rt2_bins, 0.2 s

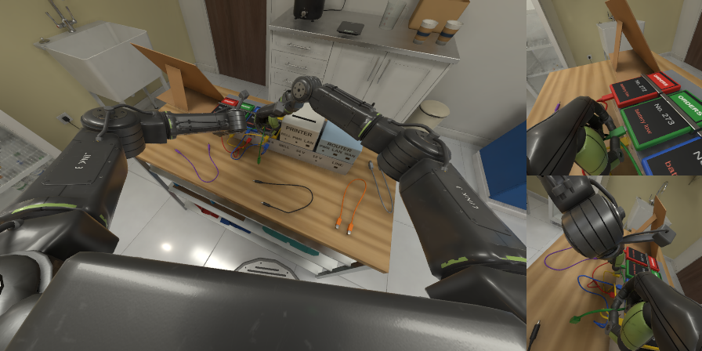R 571 66 141, -16 10 -98, 50 87 1, 0, tips 18 38 106, 19 51 108, 7 46 62, -10 44 55, -22 42 50. L 652 222 76, 48 -12 -87, -28 -96 -2, 1, tips 17 -35 106, 18 -58 109, 7 -44 64, -10 -41 58, -22 -41 52. Base. Head 7 57. Camera 94 10 603, 54 7 -84, 12 -99 0

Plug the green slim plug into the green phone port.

0 128 128 128 128 128 128 255 128 128 128 128 128 128 128 128 128 128 128 128 128 128 128 129 127 128 130 129 130 255 128 128 128 128 128 128 128 128 128 128 128 128 128 128 128 128 128 128 128 128
